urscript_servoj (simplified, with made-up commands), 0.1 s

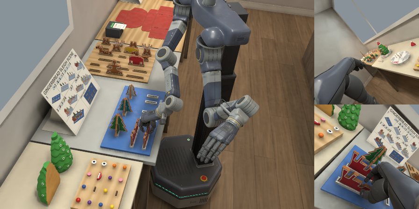R joints -61 63 -62 23 17 -88 115, 368 270 879, 4 1 -100, 89 -45 3, 11, tips 15 28 125, 15 64 125, 6 45 72, -10 40 66, -22 40 58. L joints 91 44 2 93 50 -89 -37, 233 698 1169, 39 27 -88, -73 -49 -48, 96, tips 15 12 123, 21 -106 124, 4 -106 125, -13 -107 122, -28 -104 102. Torso joints 676. Base. Camera 662 1451 2128, -21 -72 -66, -97 22 6
right: servoj([-1.0627, 1.0939, -1.0749, 0.3945, 0.2980, -1.5336, 1.9991])
right: rq_move(225)
right: set_thumb([0.015, 0.028, 0.125])
right: set_index([0.015, 0.064, 0.125])
right: set_middle([0.006, 0.045, 0.072])
right: set_ring([-0.010, 0.040, 0.066])
right: set_little([-0.022, 0.040, 0.058])
left: servoj([1.5943, 0.7664, 0.0435, 1.6189, 0.8732, -1.5609, -0.6488])
left: rq_move(0)
left: set_thumb([0.015, 0.012, 0.123])
left: set_index([0.021, -0.106, 0.124])
left: set_middle([0.004, -0.106, 0.125])
left: set_ring([-0.013, -0.107, 0.122])
left: set_little([-0.028, -0.104, 0.102])
set_torso([0.676])
set_base([0.000, 0.000, 0.0000])

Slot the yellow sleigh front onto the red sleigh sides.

right: servoj([-1.0095, 1.0922, -1.0785, 0.5078, 0.2866, -1.6049, 1.9858])
right: rq_move(224)
right: set_thumb([0.015, 0.029, 0.125])
right: set_index([0.015, 0.065, 0.126])
right: set_middle([0.006, 0.045, 0.073])
right: set_little([-0.021, 0.040, 0.058])
left: servoj([1.5941, 0.7662, 0.0434, 1.6198, 0.8729, -1.5611, -0.6484])
set_base([0.000, 0.000, 0.0004])
